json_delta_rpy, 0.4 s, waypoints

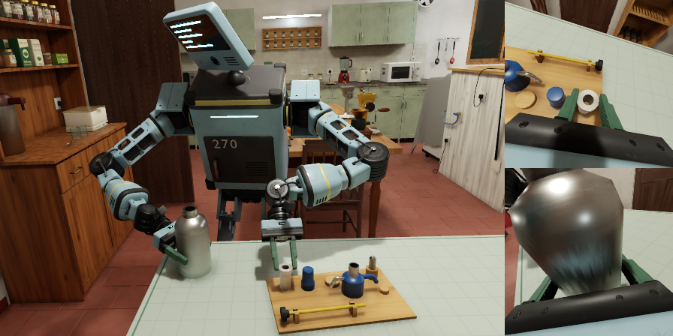R 502 -60 64, 37 88 -30, 92 -39 0, 96. L 567 206 79, 75 16 -65, 21 -98 0, 37. Base. Camera 1352 265 610, -94 -16 -31, -16 99 -4

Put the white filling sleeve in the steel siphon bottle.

{"right": {"grip": 0.73}, "left": {"position": {"x": 0.5, "y": -0.8, "z": 24.3}, "rotation": {"roll": 0.0, "pitch": 0.0, "yaw": -0.1}, "grip": 0.23}, "base": {"forward": 0.0, "left": -0.1, "turn_left": 0.0}}
